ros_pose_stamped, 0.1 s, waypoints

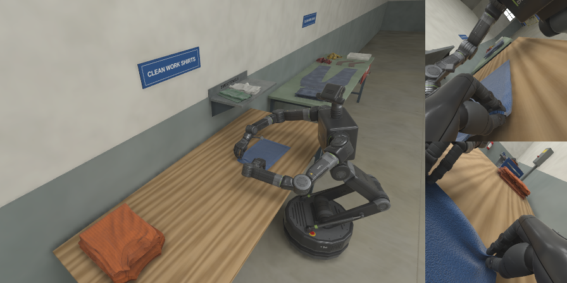R 640 50 27, 21 25 -95, 43 84 31, 0, tips 15 35 126, 22 50 126, 3 50 126, -12 47 122, -28 49 109. L 481 174 31, -20 -46 -86, 40 77 -50, 0, tips 14 -39 125, 22 -52 126, 4 -52 126, -12 -47 122, -27 -49 110. Base. Camera 548 1456 1045, 17 -83 -53, -98 -17 -5
right_pose: {position: {x: 0.6400, y: 0.0503, z: 0.0269}, orientation: {x: 0.238, y: 0.957, z: 0.147, w: 0.072}}
right_gripper: {position: 0.0000}
right_thumb: {thumb_x: 0.0152, thumb_y: 0.0352, thumb_z: 0.1258}
right_index: {index_x: 0.0219, index_y: 0.0504, index_z: 0.1256}
right_middle: {middle_x: 0.0028, middle_y: 0.0497, middle_z: 0.1263}
right_ring: {ring_x: -0.0121, ring_y: 0.0473, ring_z: 0.1219}
right_little: {little_x: -0.0279, little_y: 0.0492, little_z: 0.1087}
left_pose: {position: {x: 0.4806, y: 0.1744, z: 0.0308}, orientation: {x: -0.224, y: -0.939, z: 0.256, w: 0.046}}
left_gripper: {position: 0.0000}
left_thumb: {thumb_x: 0.0144, thumb_y: -0.0392, thumb_z: 0.1251}
left_index: {index_x: 0.0218, index_y: -0.0518, index_z: 0.1261}
left_middle: {middle_x: 0.0043, middle_y: -0.0517, middle_z: 0.1259}
left_ring: {ring_x: -0.0125, ring_y: -0.0470, ring_z: 0.1220}
left_little: {little_x: -0.0271, little_y: -0.0492, little_z: 0.1096}
base: {forward: 0.0000, left: 0.0000, turn_left: 0.000}

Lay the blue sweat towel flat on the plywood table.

right_pose: {position: {x: 0.6415, y: 0.0520, z: 0.0255}, orientation: {x: 0.239, y: 0.958, z: 0.144, w: 0.069}}
right_thumb: {thumb_x: 0.0163, thumb_y: 0.0534, thumb_z: 0.1199}
right_index: {index_x: 0.0199, index_y: 0.0433, index_z: 0.1226}
right_middle: {middle_x: 0.0046, middle_y: 0.0441, middle_z: 0.1236}
right_little: {little_x: -0.0278, little_y: 0.0500, little_z: 0.1087}
left_pose: {position: {x: 0.4816, y: 0.1764, z: 0.0284}, orientation: {x: -0.223, y: -0.940, z: 0.253, w: 0.045}}
left_thumb: {thumb_x: 0.0162, thumb_y: -0.0572, thumb_z: 0.1184}
left_index: {index_x: 0.0202, index_y: -0.0410, index_z: 0.1221}
left_middle: {middle_x: 0.0046, middle_y: -0.0467, middle_z: 0.1236}
left_ring: {ring_x: -0.0125, ring_y: -0.0469, ring_z: 0.1219}
left_little: {little_x: -0.0275, little_y: -0.0501, little_z: 0.1096}
base: {forward: 0.0005, left: -0.0001, turn_left: 0.001}
